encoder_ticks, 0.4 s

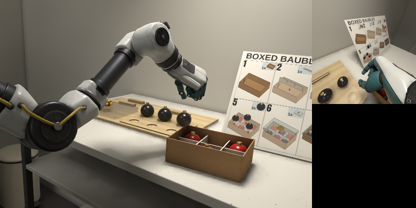R joints 46 21 85 1 -82 67, 658 -420 138, 48 25 -84, 45 -89 -1, 7, tips 15 31 124, 15 63 126, 7 43 74, -10 41 65, -21 39 60. Torso joints 289. Base. Camera -85 -769 315, 82 51 -25, 54 -84 5
2566,2288,3016,2064,1119,2816,7,15,31,124,15,63,126,7,43,74,-10,41,65,-21,39,60,289,0,0,2048

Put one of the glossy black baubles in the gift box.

2645,2181,2831,1934,1222,2847,7,15,31,124,16,62,126,7,43,74,-10,40,66,-22,39,59,289,0,0,2048
